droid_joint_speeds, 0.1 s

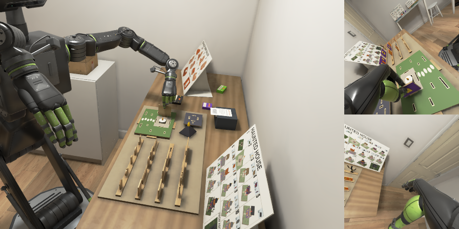R joints 102 46 -65 95 -107 97 -136, 534 -226 428, 0 0 -100, 100 0 0, 96, tips 15 -12 123, 21 106 124, 4 106 125, -13 107 122, -28 104 102. L joints 82 92 -108 75 144 -65 -101, 339 532 93, 4 -7 -100, -49 87 -8, 0, tips 15 -38 124, 17 -53 126, 6 -44 69, -10 -41 61, -21 -40 55. Torso joints 453. Base. Camera 1039 -524 806, -45 73 -52, 83 56 7

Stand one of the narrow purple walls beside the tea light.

[0.00, 0.00, 0.00, 0.00, 0.00, 0.00, 0.00, 0.00, 0.000, 0.000, 0.000, 0.000, 0.000, 0.000, 0.000, 0.000, 0.000, 0.000, 0.000, 0.000, 0.000, 0.000, 0.000, -0.04, -0.03, -0.04, -0.03, 0.06, 0.04, -0.07, 1.00, 0.000, 0.000, 0.000, 0.000, 0.000, 0.000, 0.000, 0.000, 0.000, 0.000, 0.000, 0.000, 0.000, 0.000, 0.000, 0.000, 0.000, 0.000, 0.00]
